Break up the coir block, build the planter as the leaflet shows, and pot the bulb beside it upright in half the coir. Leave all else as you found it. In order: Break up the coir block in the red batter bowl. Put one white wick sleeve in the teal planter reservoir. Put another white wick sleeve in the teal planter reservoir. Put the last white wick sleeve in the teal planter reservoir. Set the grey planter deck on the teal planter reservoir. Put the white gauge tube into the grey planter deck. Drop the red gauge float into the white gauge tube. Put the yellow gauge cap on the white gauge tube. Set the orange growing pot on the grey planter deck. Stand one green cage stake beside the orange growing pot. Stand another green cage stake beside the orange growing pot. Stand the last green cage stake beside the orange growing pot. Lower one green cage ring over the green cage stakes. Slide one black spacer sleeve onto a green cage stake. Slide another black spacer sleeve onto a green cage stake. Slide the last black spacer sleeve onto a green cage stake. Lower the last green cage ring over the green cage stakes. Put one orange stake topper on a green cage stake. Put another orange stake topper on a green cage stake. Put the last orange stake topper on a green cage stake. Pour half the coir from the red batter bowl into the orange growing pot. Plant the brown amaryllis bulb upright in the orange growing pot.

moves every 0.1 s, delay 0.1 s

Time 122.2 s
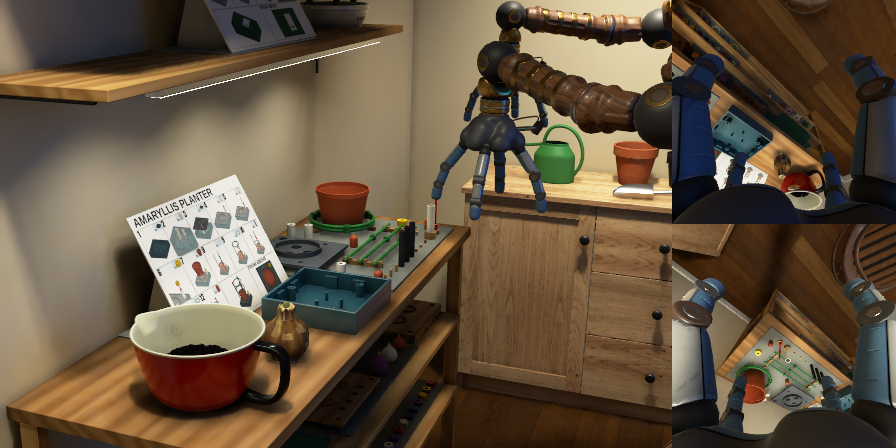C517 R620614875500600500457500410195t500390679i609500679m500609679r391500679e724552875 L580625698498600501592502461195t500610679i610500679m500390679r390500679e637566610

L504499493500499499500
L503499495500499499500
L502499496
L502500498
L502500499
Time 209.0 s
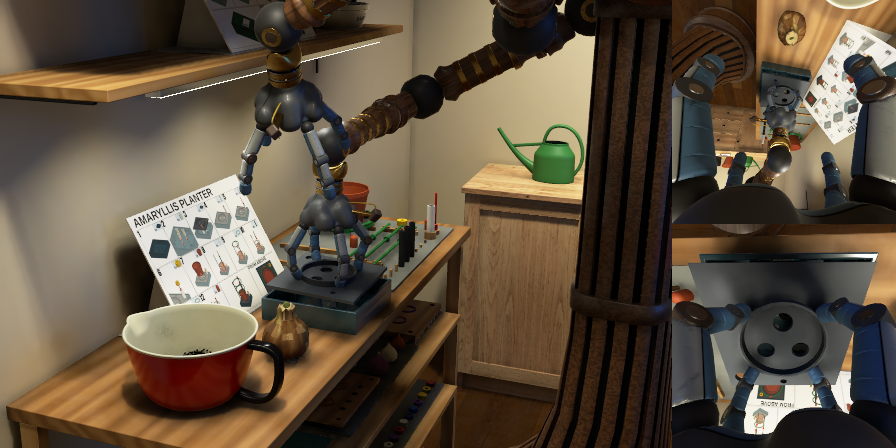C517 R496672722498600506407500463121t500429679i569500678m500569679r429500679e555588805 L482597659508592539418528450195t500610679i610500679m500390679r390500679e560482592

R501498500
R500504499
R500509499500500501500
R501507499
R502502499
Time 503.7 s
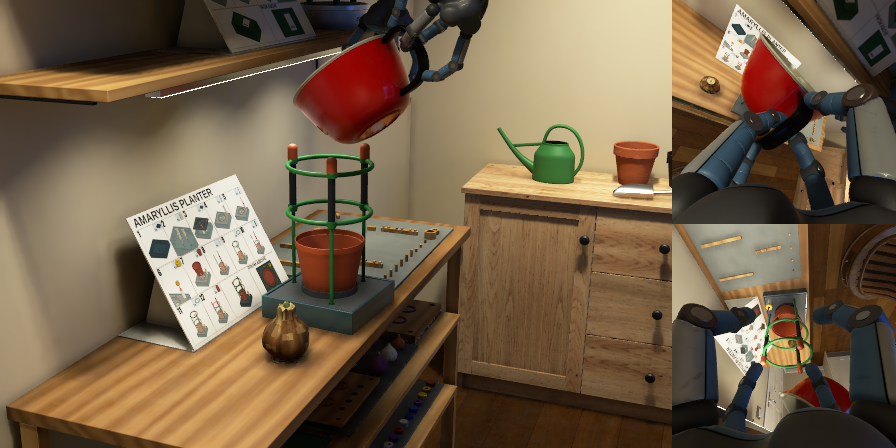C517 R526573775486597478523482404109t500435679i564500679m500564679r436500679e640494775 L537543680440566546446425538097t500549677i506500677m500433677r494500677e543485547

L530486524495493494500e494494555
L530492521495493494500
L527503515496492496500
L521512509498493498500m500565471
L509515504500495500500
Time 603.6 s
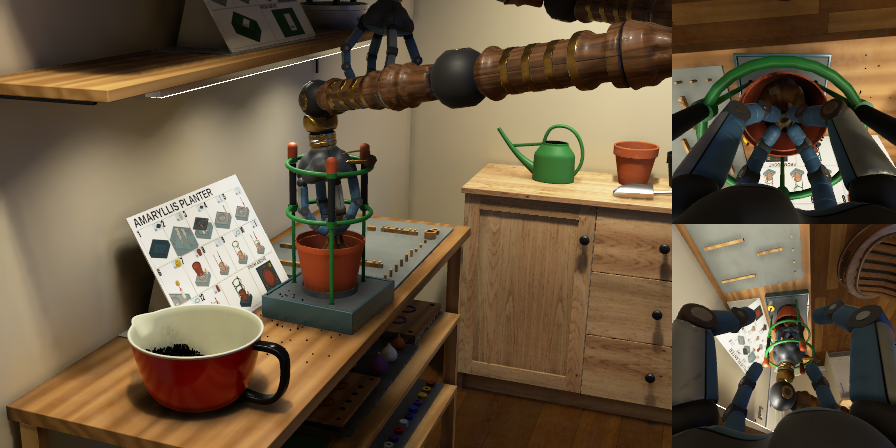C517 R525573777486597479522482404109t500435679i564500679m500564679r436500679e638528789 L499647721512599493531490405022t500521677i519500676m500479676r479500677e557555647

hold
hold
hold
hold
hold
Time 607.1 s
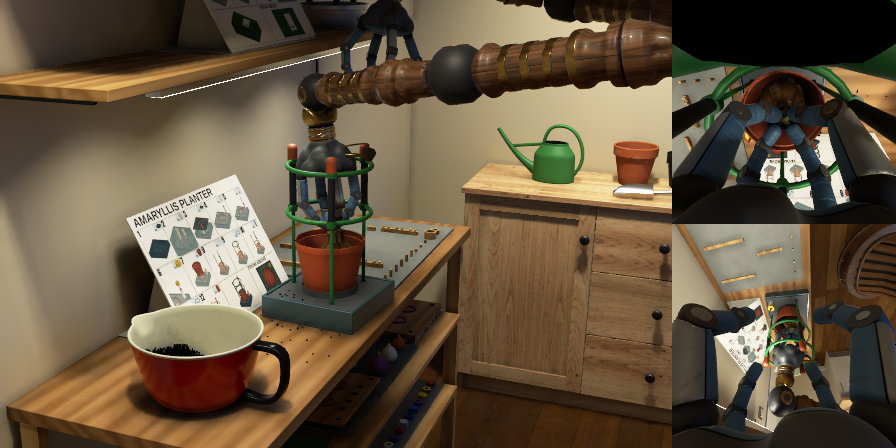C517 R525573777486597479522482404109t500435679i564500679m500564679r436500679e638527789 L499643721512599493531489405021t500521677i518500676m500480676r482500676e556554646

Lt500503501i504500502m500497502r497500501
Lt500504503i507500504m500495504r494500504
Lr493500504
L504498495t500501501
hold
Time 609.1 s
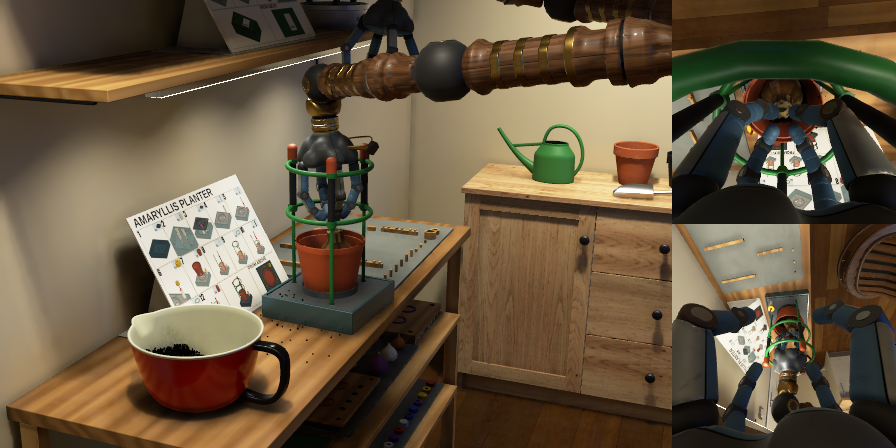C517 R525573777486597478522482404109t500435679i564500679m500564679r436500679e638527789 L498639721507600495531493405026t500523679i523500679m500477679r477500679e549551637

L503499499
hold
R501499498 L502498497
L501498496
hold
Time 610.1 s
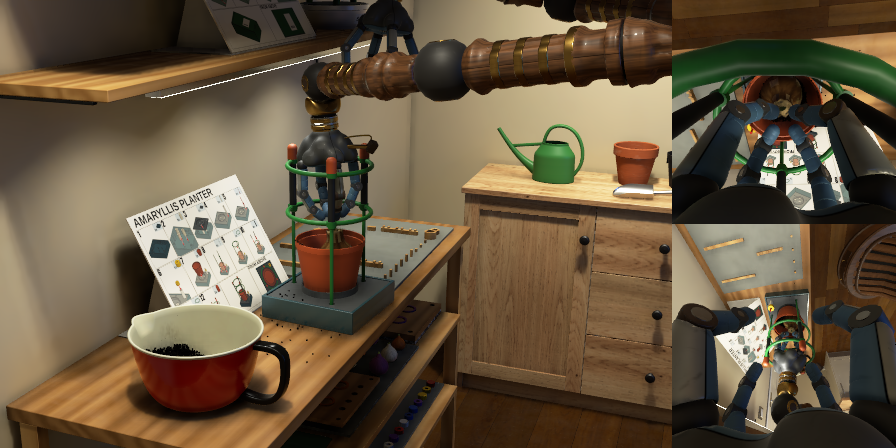C517 R525573777486597479522482404109t500435679i564500679m500564679r436500679e638528789 L498638721508600495531493405026t500523679i523500679m500477679r477500679e549551636

L498477501504500507500
L497468500504500505500
L499463499502500503500
L501459499501500501500e499480501
L502455499e500476504
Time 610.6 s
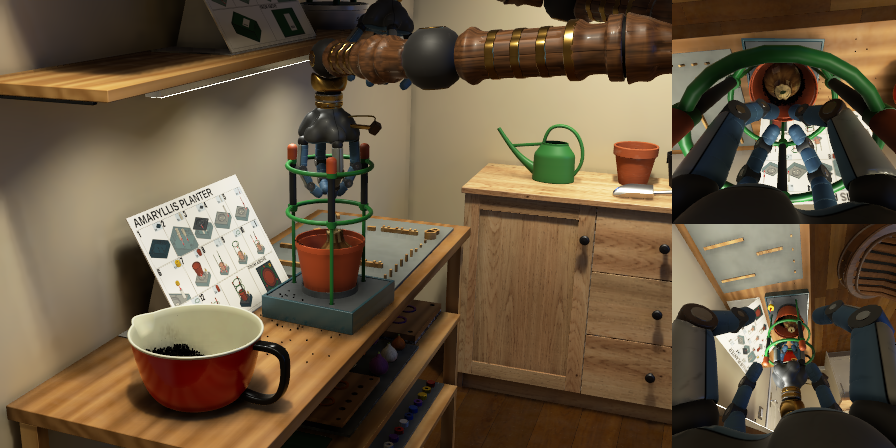C517 R525573776486597479522482404109t500435679i564500679m500564679r436500679e638528789 L497624723499600500531500405026t500523679i523500679m500477679r477500679e543544628

L502452498
L502451498
L502452497
L505456495t500503500i503500500m500497500r497500500e503478505
L514465489t500509500i509500500m500492500r492500500
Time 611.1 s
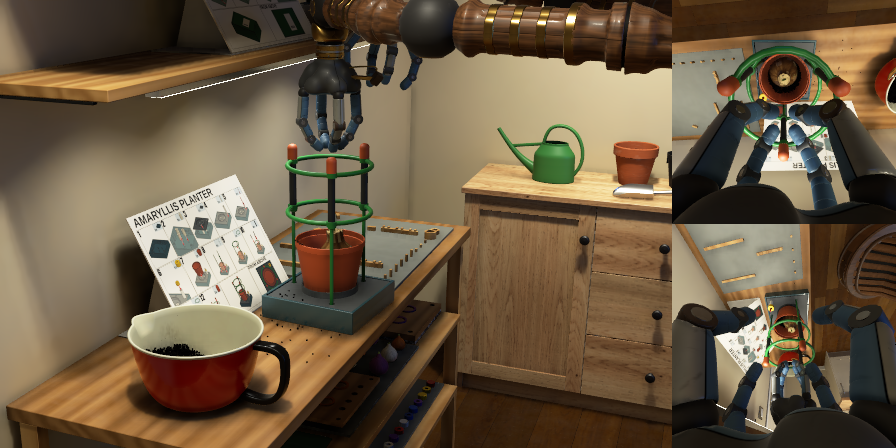C517 R525573777486597478522482404109t500435679i564500679m500564679r436500679e638528789 L497598723500600500531500405026t500523679i523500679m500477679r477500679e542531626

L524475483t500514500i514500500m500486500r487500500
L530482479t500517500i517500500m500483500r483500500
L533486477t500517500i518500500m500481500r481500500e491494475
L535487477t500517500i519500500m500481500r481500500e493492475
L535486477t500517500i519500500m500481500r481500500
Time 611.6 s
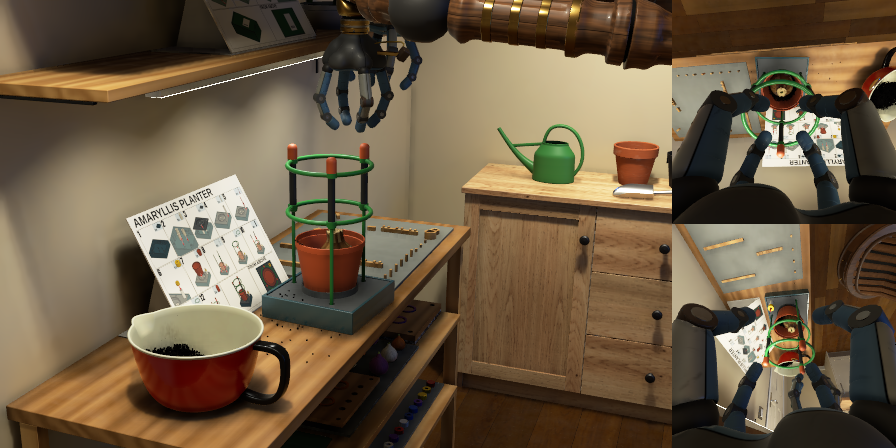C517 R525573777486597478522482404109t500435679i564500679m500564679r436500679e638528789 L511586713499600500531501405068t500545679i543500679m500457679r457500679e536523612

L535487477t500517500i519500500m500482500r482500500
L532487479m500487500r487500500
L520493486
L507497494
hold
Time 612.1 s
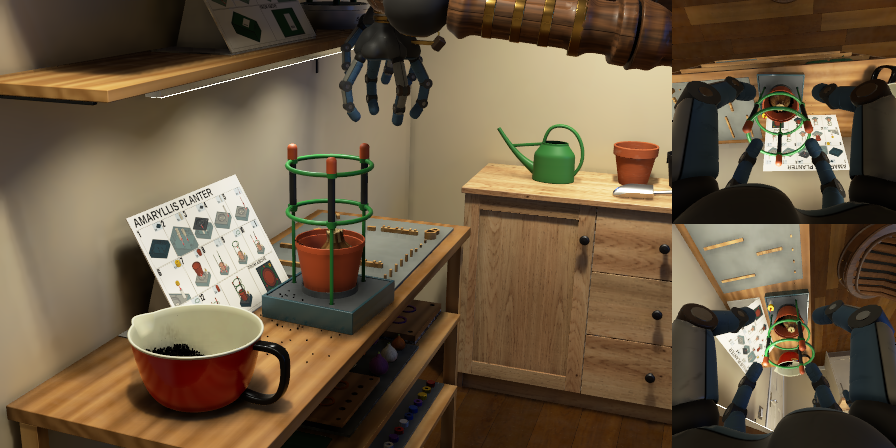C517 R525573777486597478522482404109t500435679i564500679m500564679r436500679e638528789 L526580704499600500531501405108t500564679i564500679m500436679r436500679e533520599

hold
L501500499
hold
hold
hold
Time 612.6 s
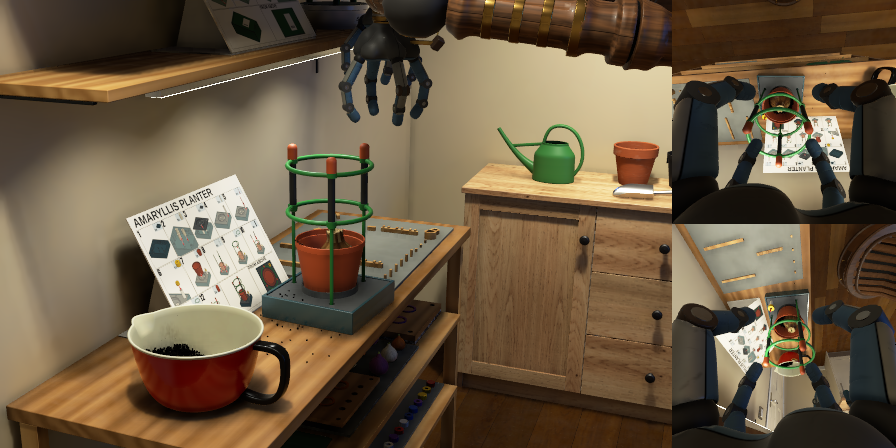C517 R525573777486597478522482404109t500435679i564500679m500564679r436500679e638528789 L526581704500600500531500405109t500564679i564500679m500436679r436500679e533520599

hold
hold
hold
hold
hold
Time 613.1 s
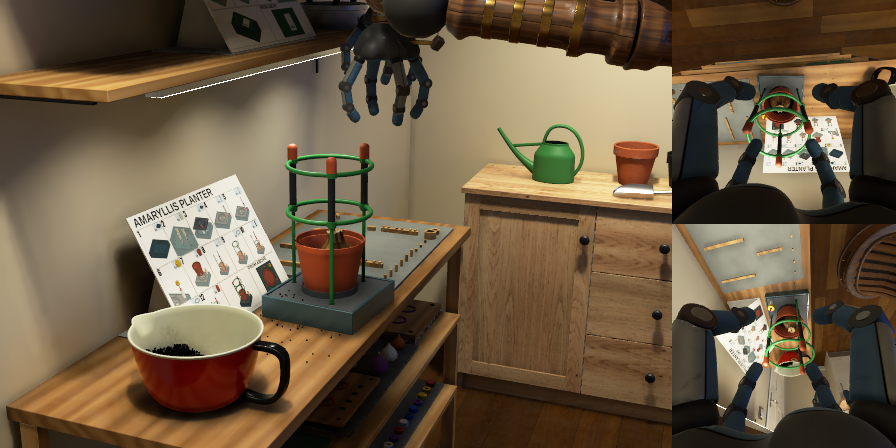C517 R525573777486597479522482404109t500435679i564500679m500564679r436500679e638528789 L526581704500600500531500405109t500564679i564500679m500436679r436500679e533520600

hold
hold
hold
hold
hold
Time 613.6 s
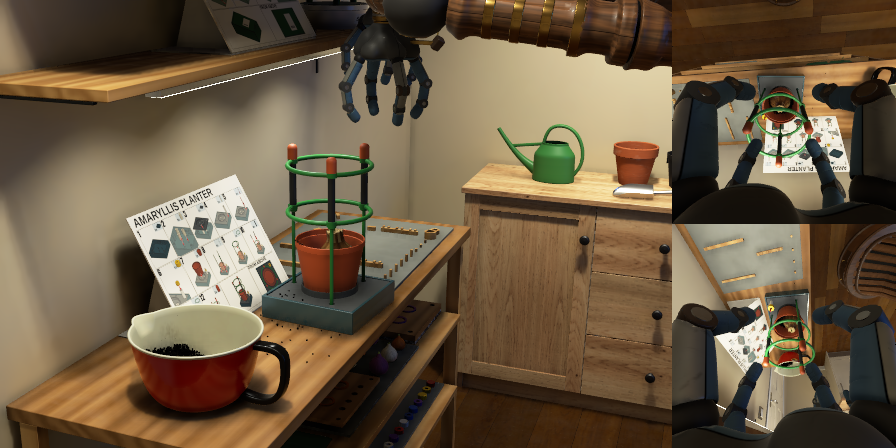C517 R525573777486597478522482404109t500435679i564500679m500564679r436500679e638528789 L526581704500600500531500405109t500564679i564500679m500436679r436500679e533520599

done
